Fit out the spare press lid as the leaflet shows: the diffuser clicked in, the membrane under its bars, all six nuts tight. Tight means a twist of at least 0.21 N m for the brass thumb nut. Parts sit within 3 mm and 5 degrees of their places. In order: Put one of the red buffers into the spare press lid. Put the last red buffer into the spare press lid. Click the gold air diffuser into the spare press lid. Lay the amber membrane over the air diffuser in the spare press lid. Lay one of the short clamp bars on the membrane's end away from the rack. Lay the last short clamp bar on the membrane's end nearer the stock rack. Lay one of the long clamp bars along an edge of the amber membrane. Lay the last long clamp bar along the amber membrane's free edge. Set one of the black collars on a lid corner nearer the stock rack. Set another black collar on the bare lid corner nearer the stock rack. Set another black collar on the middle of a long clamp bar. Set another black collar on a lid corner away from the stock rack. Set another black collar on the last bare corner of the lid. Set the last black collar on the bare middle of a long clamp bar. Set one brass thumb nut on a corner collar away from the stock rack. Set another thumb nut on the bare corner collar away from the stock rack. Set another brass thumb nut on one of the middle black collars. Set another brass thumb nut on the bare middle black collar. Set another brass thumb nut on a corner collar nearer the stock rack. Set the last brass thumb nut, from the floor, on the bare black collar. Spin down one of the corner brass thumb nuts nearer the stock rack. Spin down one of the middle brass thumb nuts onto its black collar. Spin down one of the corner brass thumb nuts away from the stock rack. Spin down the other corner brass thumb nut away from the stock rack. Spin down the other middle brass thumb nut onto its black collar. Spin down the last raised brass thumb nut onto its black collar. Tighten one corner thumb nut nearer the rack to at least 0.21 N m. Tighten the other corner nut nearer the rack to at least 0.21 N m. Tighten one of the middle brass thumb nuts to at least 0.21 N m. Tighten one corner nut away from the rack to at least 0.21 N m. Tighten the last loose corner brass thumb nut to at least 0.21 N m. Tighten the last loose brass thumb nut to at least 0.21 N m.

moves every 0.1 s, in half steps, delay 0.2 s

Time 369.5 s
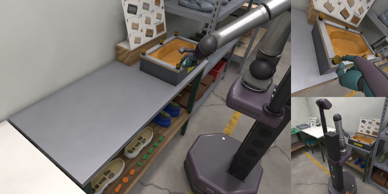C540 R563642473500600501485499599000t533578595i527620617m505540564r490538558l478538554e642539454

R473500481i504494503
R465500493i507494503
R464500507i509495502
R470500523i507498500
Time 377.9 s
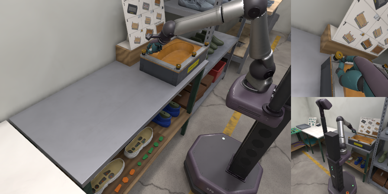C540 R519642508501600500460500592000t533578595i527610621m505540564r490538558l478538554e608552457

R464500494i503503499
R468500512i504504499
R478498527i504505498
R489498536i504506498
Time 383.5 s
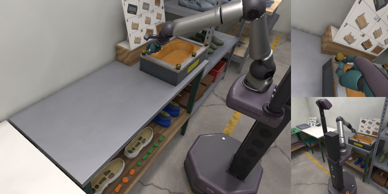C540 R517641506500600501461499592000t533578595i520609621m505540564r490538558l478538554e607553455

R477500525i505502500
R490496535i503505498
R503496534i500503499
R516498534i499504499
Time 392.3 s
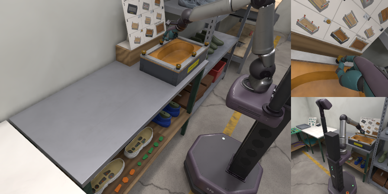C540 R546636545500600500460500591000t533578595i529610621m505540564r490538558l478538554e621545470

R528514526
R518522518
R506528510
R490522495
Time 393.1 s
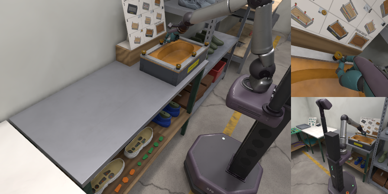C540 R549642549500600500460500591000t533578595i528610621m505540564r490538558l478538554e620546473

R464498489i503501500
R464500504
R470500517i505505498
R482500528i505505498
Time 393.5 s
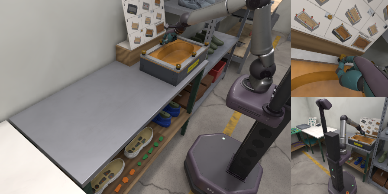C540 R544642545500600500460500592000t533578595i526605623m505540564r490538558l478538554e617547471

R494498536i503506498
R510498539i501508497
R523496533i501508497
R534496524i497506498
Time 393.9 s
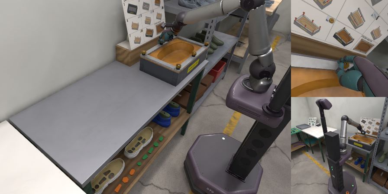C540 R540642550500600500459500591000t533578595i533607622m505540564r490538558l478538554e613549474

R542496512i495502500
R541498496i494500500
R537500484i496498501
R524500472i496495503
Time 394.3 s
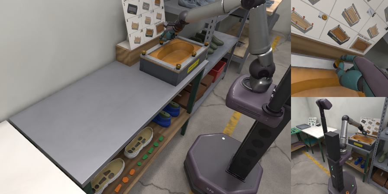C540 R544641553500600500459500591000t533578595i533619617m505540564r490538558l478538554e615548476

R512500468i497491504
R506500474
hold
Ri501493503
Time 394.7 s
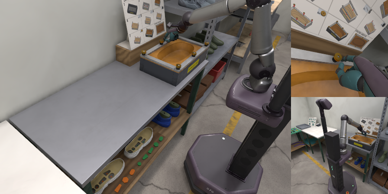C540 R548641550500600500460500592000t533578595i526616619m505540564r490538558l478538554e619546473

R500498497
Ri502493503
Ri503496501
R502498499i502502499
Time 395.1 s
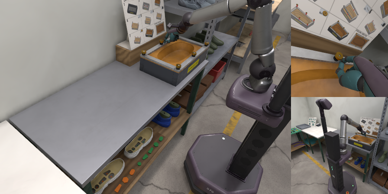C540 R548642548500600500460500592000t533578595i526608622m505540564r490538558l478538554e619546472

R494498490i501504498
R484498482
R473498484i501503499
R465498490i503503499
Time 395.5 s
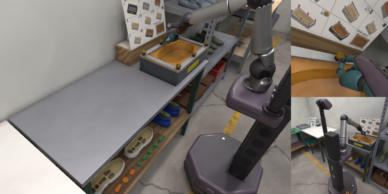C540 R548642547500600500460500592000t533578595i527607622m505540564r490538558l478538554e619546472

R465500506
R470498517i504505498
R482500528
R494498536i502507498
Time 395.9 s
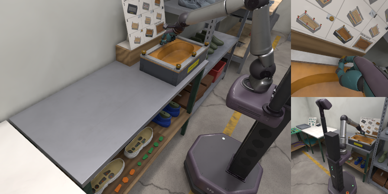C540 R542642546500600500460500592000t533578595i528605623m505540564r490538558l478538554e616547471

R510498536i500507498
R523496533i500507498
R534496524i499505498
R542498512i496503499
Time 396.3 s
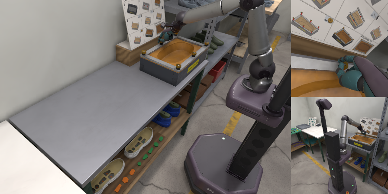C540 R540642551500600500459500591000t533578595i533611621m505540564r490538558l478538554e613549474

R541500496
R537500484
R524500472i495496502
R513500466i497494503
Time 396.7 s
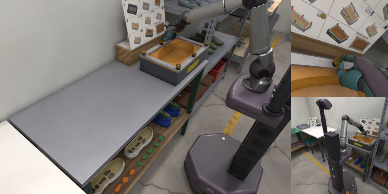C540 R546641553500600500459500591000t533578595i531621617m505540564r490538558l478538554e616548475

R497500463i499491504
R484500466i500490505
R472500476i501491504
R463502487i504491503
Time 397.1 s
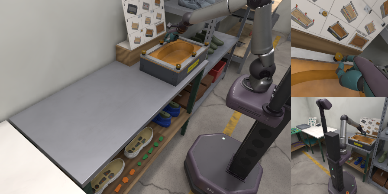C540 R548641548500600500461500592000t533578595i523617619m505540564r490538558l478538554e619546472

R462502501i507494501
R468502514i506499500
R482498528i505503499
R496498535i505504499
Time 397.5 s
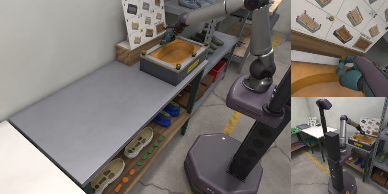C540 R542642546500600500460500592000t533578595i525601623m505540564r490538558l478538554e616547471

R511496535
R523498533i502507498
R534498524i500506498
R543498516i497506498
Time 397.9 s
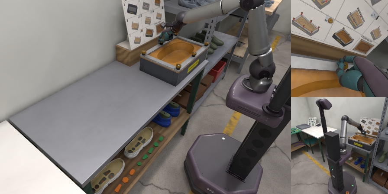C540 R540642550500600500459500591000t533578595i534602623m505540564r490538558l478538554e613549474

R545496501i494503500
R544498486i492500501
R531500471i492495503
R514500461i494494503
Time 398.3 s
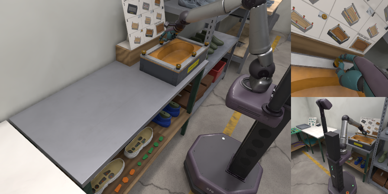C540 R545641553500600500459500591000t533578595i536620616m505540564r490538558l478538554e616548476

R496502461i496492504
R483500467i499492504
R472500476i502491504
R464500486i505491504
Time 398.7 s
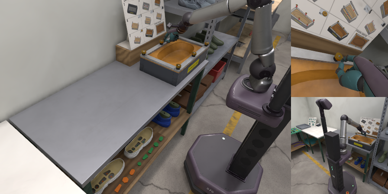C540 R548641548500600500461500592000t533578595i523615619m505540564r490538558l478538554e619546472

R463502500i508494503
R468500514i506498501
R484500527i504502499
R494498534i502505498
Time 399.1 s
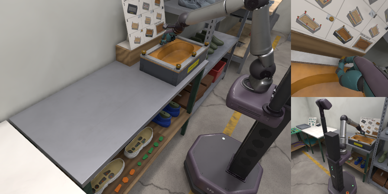C540 R542642546500600500460500592000t533578595i527603624m505540564r490538558l478538554e616547471

R510498533i501505498
R523498533i499507498
R535498525i497508498
R544496515i494505498
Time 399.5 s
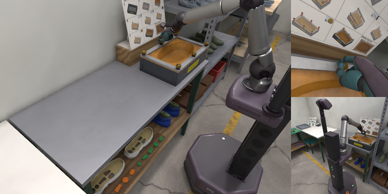C540 R540642550500600500458500591000t533578595i533603623m505540564r490538558l478538554e613549474

R546498498i492500500
R540500482i495497501
R524500469i496493503
R513500466i498492503
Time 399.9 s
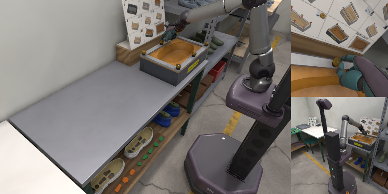C540 R546641553500600500459500591000t533578595i529617618m505540564r490538558l478538554e616548475

R505500472i499492504
Ri500495502
Ri501498501
Ri503499500
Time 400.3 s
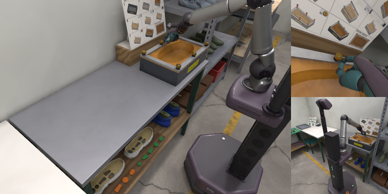C540 R548642548500600500460500591000t533578595i525609622m505540564r490538558l478538554e619546472

Ri502502499
R500498497i503502499
R492498491i503503499
R484498485i504502499
R476500487i503503499
R468498493i503504499
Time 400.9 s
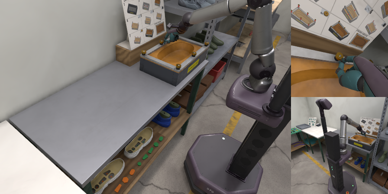C540 R548642547500600500460500592000t533578595i527608622m505540564r490538558l478538554e619546472

R467498507i503504499
R472498519i503506498
R482500531i502506498
R496498538i501507497
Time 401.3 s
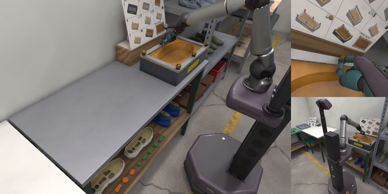C540 R543642545500600500460500592000t533578595i529605623m505540564r490538558l478538554e616547471

R510498536
R524498532i499506497
R535498523
R542498512i497501500
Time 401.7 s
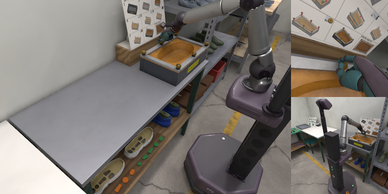C540 R540642551500600500459500591000t533578595i533610621m505540564r490538558l478538554e613549475

R540498498i496501500
R534498484i495498501
R524500472i495496502
R512500468i497495503
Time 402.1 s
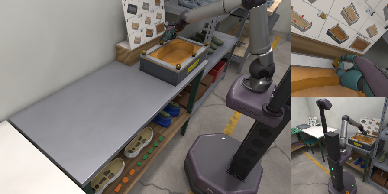C540 R545641553500600500459500591000t533578595i532619617m505540564r490538558l478538554e616548475

R505500475i499493503
Ri500493503
Ri500492503
Ri501494502
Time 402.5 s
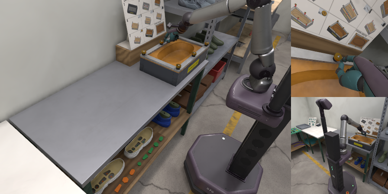C540 R548642549500600500460500592000t533578595i525614620m505540564r490538558l478538554e619546472

R502500499i502496502
R504498499i503501500
R514488498i503503499
R524476500i502503499
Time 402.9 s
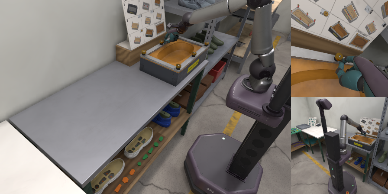C540 R548642548500600500460500591000t533578595i526606623m505540564r490538558l478538554e619546472

R537470521
R546472548
R557482573
R565492589
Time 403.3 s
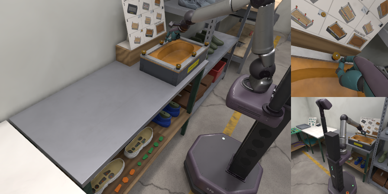C540 R551638549500600500459500591000t533578595i529610622m505540564r490538558l478538554e622544472

R570498598
R572500599
R570502598
R572502597
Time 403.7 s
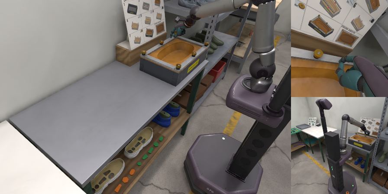C540 R562637563500600500460500591000t533578595i529610622m505540564r490538558l478538554e626544478

R572504597
R568506592
R550516571
R529526546
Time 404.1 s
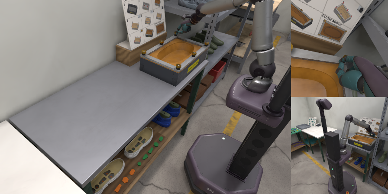C540 R574637580500600500459500591000t533578595i529610622m505540564r490538558l478538554e628546489

R503524513
R485512489
R476502475
R474500472
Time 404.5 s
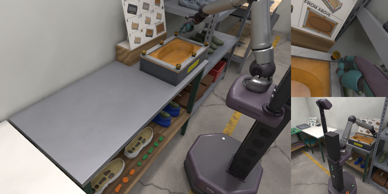C540 R580641590500600500459500591000t533578595i529610622m505540564r490538558l478538554e629548496

R469498479
R463500487i503501499
R463500503i504502499
R469500516i504503498
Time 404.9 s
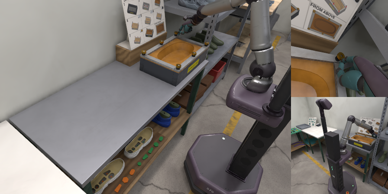C540 R576641587500600500460500592000t533578595i525608623m505540564r490538558l478538554e627548494

R482498528i503506498
R493498535
R509498535i500509497
R522498532i500508497
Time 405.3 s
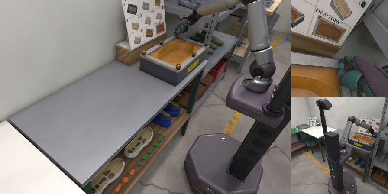C540 R570642588500600500459500591000t533578595i530604623m505540564r490538558l478538554e623550495

R535496523
R542498512i496502499
R541498496i494500500
R534500481i496499501
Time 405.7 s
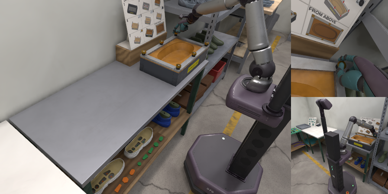C540 R571642593500600500459500591000t533578595i534615619m505540564r490538558l478538554e624551499

R524500469i496496502
R511498467i498495502
R504500473i500494502
Ri501494503
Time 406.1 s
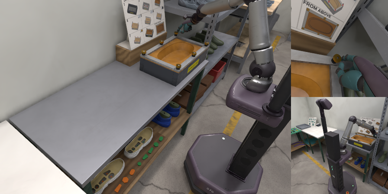C540 R578641592500600500460500592000t533578595i528618618m505540564r490538558l478538554e627549497

Ri501495502
Ri502494503
Ri502493503
Ri502493503
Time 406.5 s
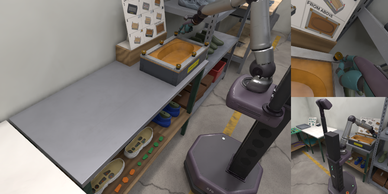C540 R578641589500600500460500592000t533578595i525614619m505540564r490538558l478538554e628548495

Ri503492503
hold
Ri502500500
R498498494i501504499
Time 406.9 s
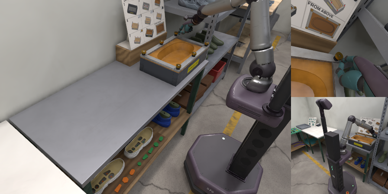C540 R578641588500600500460500592000t533578595i527607622m505540564r490538558l478538554e628548495

R488498486
R477498483
R468498488i502502499
R465498499
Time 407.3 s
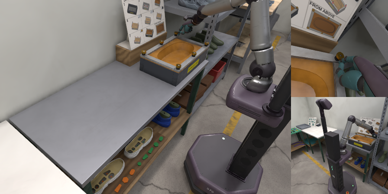C540 R577642587500600500460500592000t533578595i527607623m505540564r490538558l478538554e628548494

R468498512i503503498
R477498525i503505498
R489498533i502507497
R503498537
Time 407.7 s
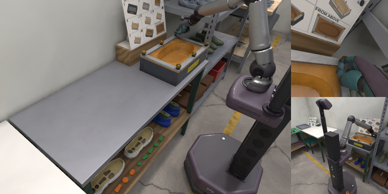C540 R572642586500600500460500591000t533578595i528604623m505540564r490538558l478538554e624549494

R517496535i500509497
R532496528
R540498516i498505499
R541498502i497501500
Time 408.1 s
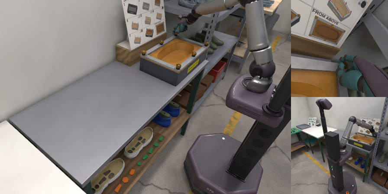C540 R570642592500600500459500591000t533578595i533610621m505540564r490538558l478538554e623551498

R538500486i496500500
R529500475i495498501
R517500467i495494503
R501500465i497491504
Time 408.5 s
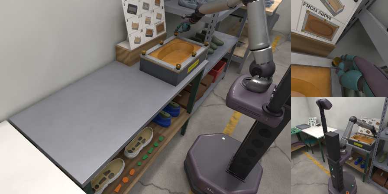C540 R576641593500600500459500591000t533578595i532620617m505540564r490538558l478538554e627550499

R487498466i499491504
R477498473i500494502
R467500483i504494502
R462502496i506496502
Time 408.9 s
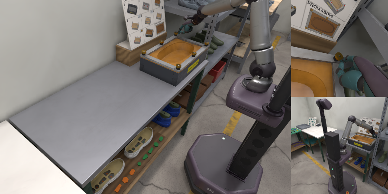C540 R577641588500600500460500592000t533578595i523613620m505540564r490538558l478538554e628548495

R464502510i507498501
R475498524
R489498533i503503499
R504498536i502506499
